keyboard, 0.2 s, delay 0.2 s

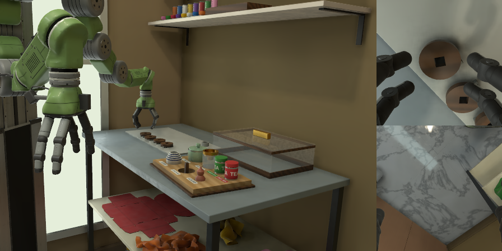R -249 219 736, 0 100 0, 19 0 98, 126, tips 18 -74 147, 18 74 147, -18 74 147, -18 -74 147. L -208 364 1817, 0 100 0, 99 0 -12, 57, tips 19 36 147, 18 -37 146, -18 -36 146, -18 37 146. Base. Camera 429, 1 19 98, 100 -3 0

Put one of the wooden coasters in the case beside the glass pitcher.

L> f5
